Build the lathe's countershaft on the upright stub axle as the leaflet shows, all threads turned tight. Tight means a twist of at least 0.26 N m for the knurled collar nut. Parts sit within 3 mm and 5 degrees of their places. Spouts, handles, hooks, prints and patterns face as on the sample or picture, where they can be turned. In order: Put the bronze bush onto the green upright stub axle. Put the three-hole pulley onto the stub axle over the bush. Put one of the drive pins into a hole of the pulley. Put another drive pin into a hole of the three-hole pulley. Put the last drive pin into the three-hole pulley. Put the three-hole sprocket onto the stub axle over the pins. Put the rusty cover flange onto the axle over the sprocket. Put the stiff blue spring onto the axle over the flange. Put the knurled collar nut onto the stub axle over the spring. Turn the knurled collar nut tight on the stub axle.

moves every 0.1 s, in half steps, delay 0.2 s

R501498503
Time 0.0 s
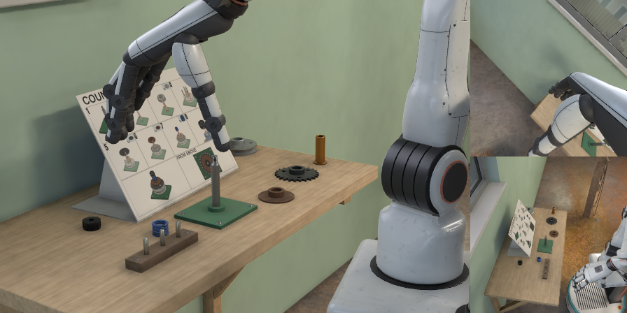C517 R478569504501600500406501534136t521485675i530648677m506649678r482650673l460647646e589513565

hold
Ri501500500m501500500r500485502l500497502
Ri503500500m502500500r501441491l502469509
Rm503500500r502417458l509424494
Ri502501500r503433425l510416453
Rr501473440l505452435
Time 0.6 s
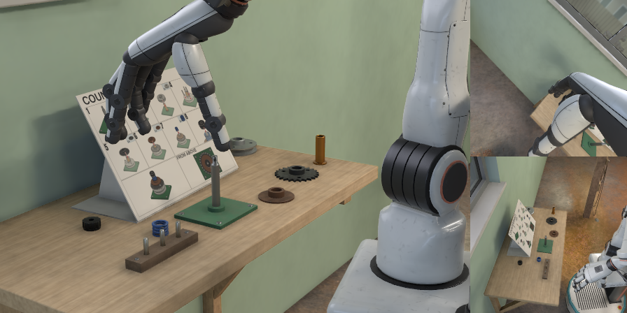C517 R478568504501600500406501534136t521485675i533648677m508649678r483585658l464604654e589513565

Rr501495474l502489452
Rr501500497l500500484
Rr501500497l501500497
Rr501500497l501500497 B503496500
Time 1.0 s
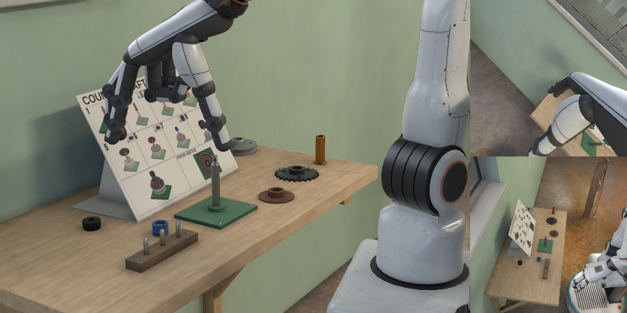C517 R478568504501600500406501534136t521484675i533648677m509649678r485556600l469555589e589513565

Rr500500497l501501496 B510485500
Rr500500497l500500498 B519471500
Rl500500499 B524463500
Rr500501498 B525462500
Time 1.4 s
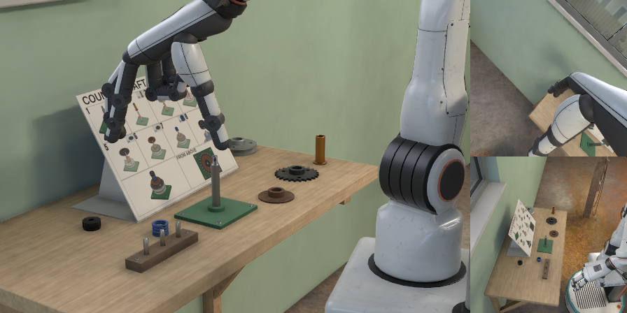C517 R477568510501600501406501534136t521484675i533648677m509649678r486557596l470555585e587513572

B520470500
Rr500500499 B512482500
hold
hold
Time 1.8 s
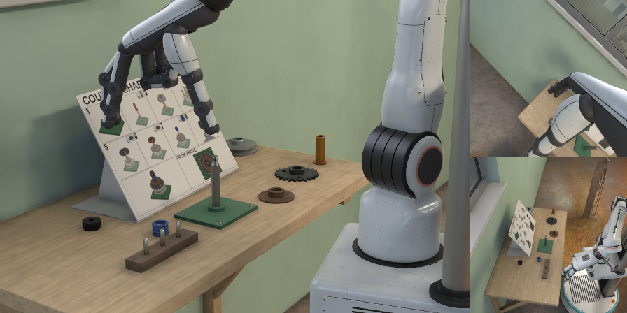C517 R472568527501600500406501534136t521484675i533648677m509649678r486557594l470555585e583513587

hold
hold
hold
hold
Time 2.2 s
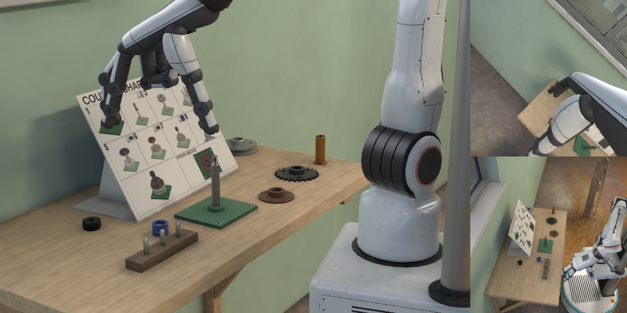C517 R473569526501600500406501534136t521484675i533648677m509649678r486557594l470555585e583513587

hold
R501504503
R501516503e500516500
R501532503e500534500
R501544503e500544500
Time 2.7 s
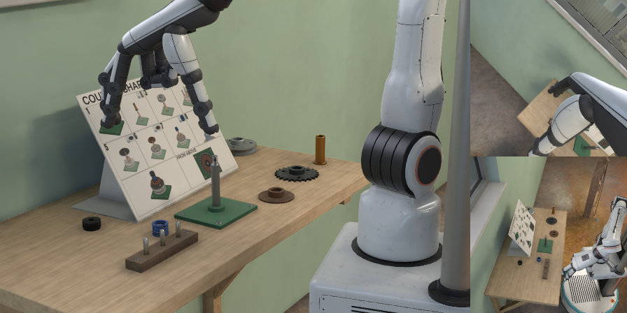C517 R473569526501600500406501534136t521484675i533648677m509649678r486557594l470555585e583513587

R501552503e500544500
R501546503e500542500
R501540503e500542500
R501536503e500542500
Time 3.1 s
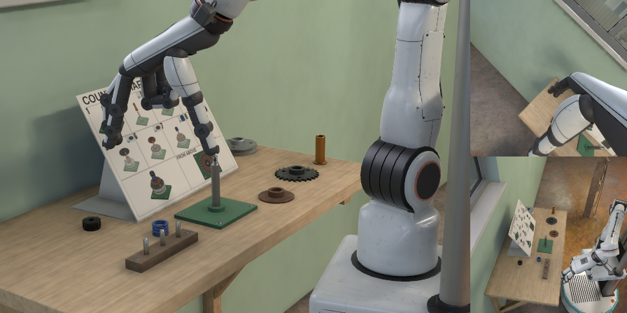C517 R473578526501600500406501534136t521484675i533648677m509649678r486557594l470555585e583522587

R501526503e498542499
hold
R502500501
hold
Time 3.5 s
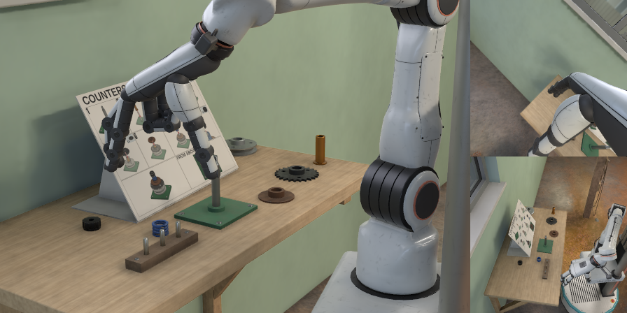C517 R473587526501600500406501534136t521484675i533648677m509649678r486557594l470555585e583532587

hold
hold
R501486504t500503501i500496501m500497500
R500468506500502500500t500509502i500491501m500491500
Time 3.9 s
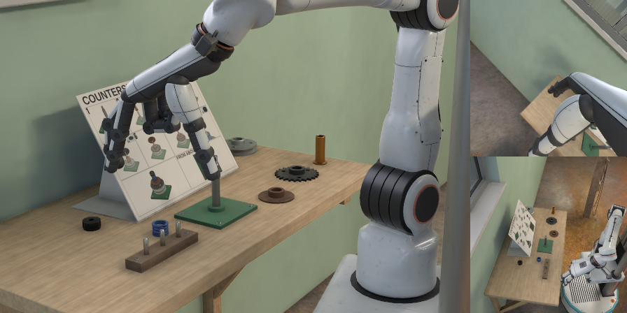C517 R473587526501600500406501534136t521484675i533648677m509649678r486557594l470555585e583531587

R501442515500506500500t500512501i501490500m500488500
R501424526500508500500t500512500i501493499m500488500
R500418549500508500500t500510499i500492499m500488500
R500422572500510500500t500511500i500489500m500488500
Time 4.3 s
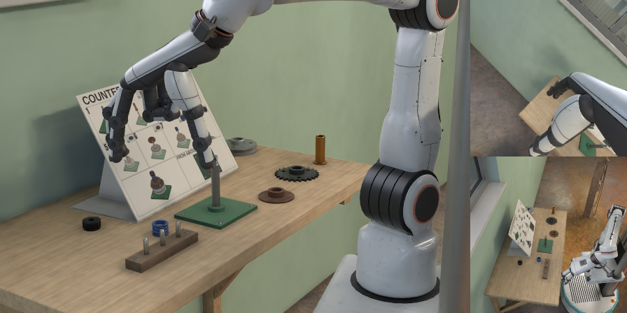C517 R473578528501600500407501537120t522496677i534636679m509638678r486557594l470555585e583531586

R499442591500510500500t500513500i500489500m500488500
R500462602500510500500t500513500i500489500m500488500
R499480610502510501500t500511500i500489500m500488500
R498494612502510501500t500510500i500489500m500488500
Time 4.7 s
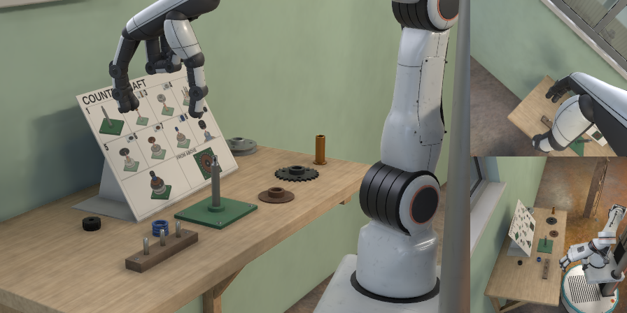C517 R472563544501600499410501543090t522511677i534623678m509622678r486557594l470555585e588532587

R498506612503510499500t500510500i500488500m500488500
R498512612503510499500t500509500i500488500m500488500
R498518612504510501500t500509500i500487500m500488500
R499524610504512501500t500509500i500494500m500495500
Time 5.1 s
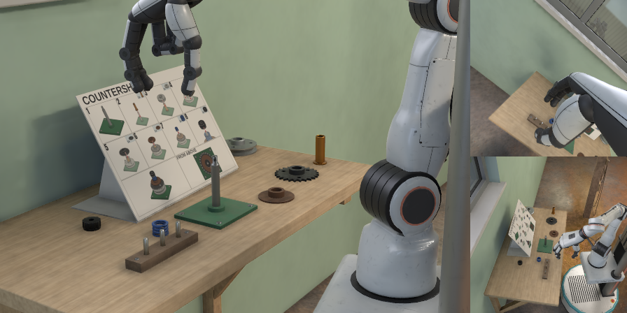C517 R471562567502600499413502549061t522524677i534608678m509606678r486557594l470555585e595533586

R499526610502512501500t500509500i500494500m500496500
R499530610502510501500t500507499i500494499m500495499r500500498l500501499
R503532610504510501500t499500500i500497500m500498500r499500500l500501500
R506532608504512501500t500501500i500499500m500499500
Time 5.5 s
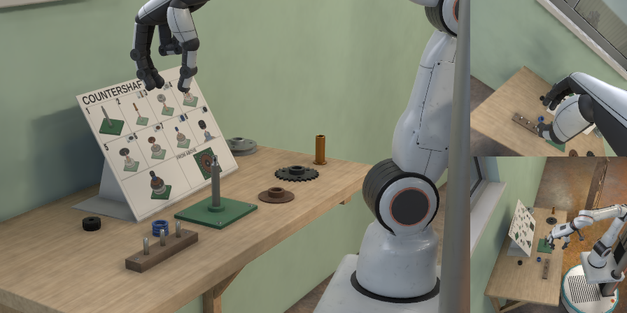C517 R470567591502600498417502556040t522535677i534597678m509597678r486557594l470555585e598534580

R508532609504512501500t501514497i499494498m500494498r500501498l501500498
R510534608504510501500t500501500i500501500m500501500r501500500l501500500
R515532607504510501500r500500501
R519534607502512501500t499493502
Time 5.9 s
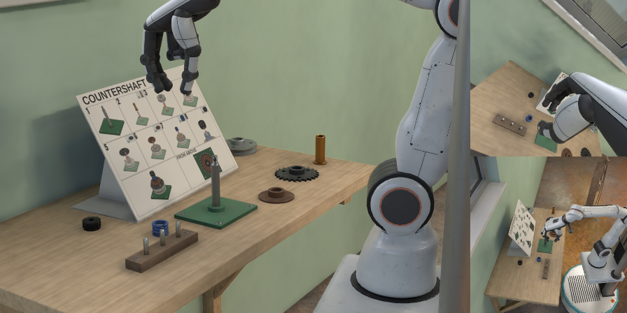C517 R471573611501600498421502561032t522540676i533593677m509593677r486557593l470556584e598534575

R526534607502512501500
R528534606502510501500
R532534601504510499500
R536536602504512499500
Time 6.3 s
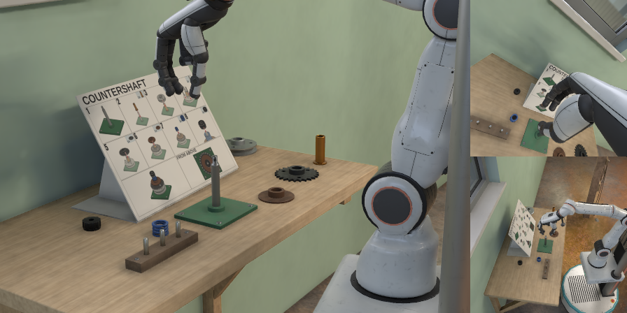C517 R474580634501600498426502567037t521537677i534595678m509596678r486557594l470556584e593533571

R541534600502512501500
R545534601502510501500
R548534598503510499500
R550534592503510499500
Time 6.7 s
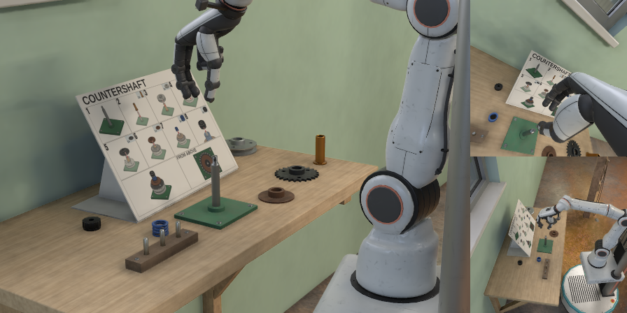C517 R481587655500600498431502572037t521537677i534596678m509596678r486557594l470556584e587532571

R555532590504510499500
R559534589503512499500
R563532586502512501500
R565532585502510501500
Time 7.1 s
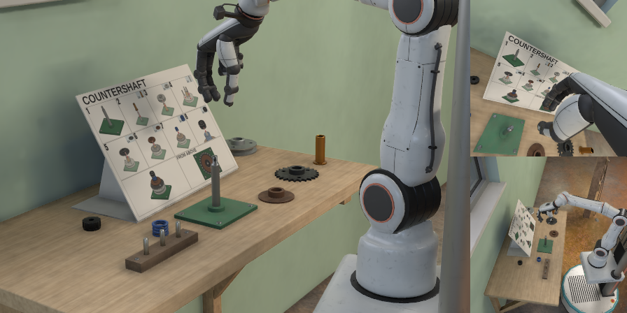C517 R492594676500600498436502577037t521537677i534596678m509596678r486557594l470556584e581531574

R568532582503510499500
R571532581503510499500
R572532577503510499500
R576532578503512499500
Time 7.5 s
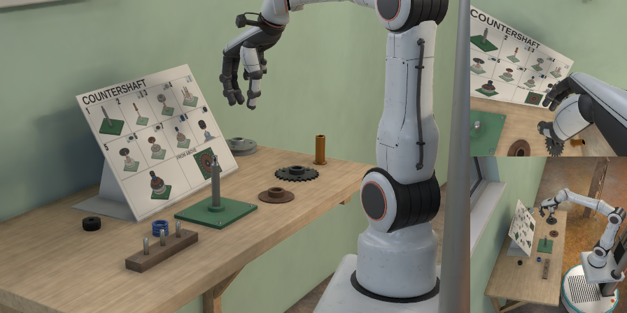C517 R505601695500600498442502581037t521537677i534596678m509596678r486557594l470556584e576531580

R575532576503512499500
R574530573503510499500
R575532576503510499500
R573534575503510499500
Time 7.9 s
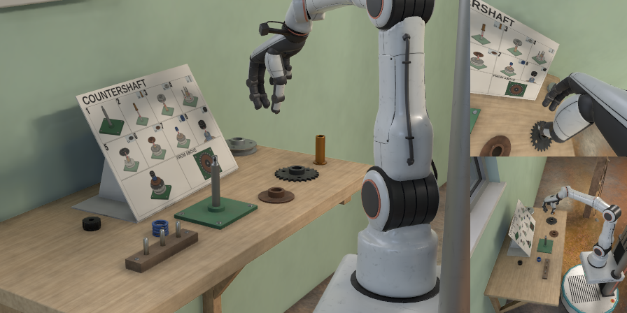C517 R521608712499600498448501586037t521537677i534596678m509596678r486557594l470556584e573531589

R572536572503510499500
R572536572503510499500
R574540573503510499500
R569542569503510499500
